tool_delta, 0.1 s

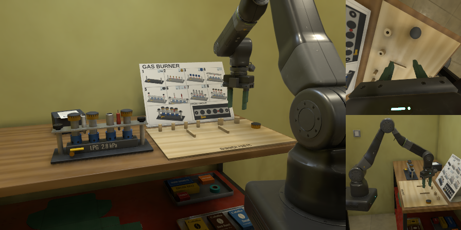R 253 218 1024, 0 100 -1, 74 0 -67, 52. Base. Camera 325, 0 24 97, 100 1 0

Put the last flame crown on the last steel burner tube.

R540525510500501500500 B500500500
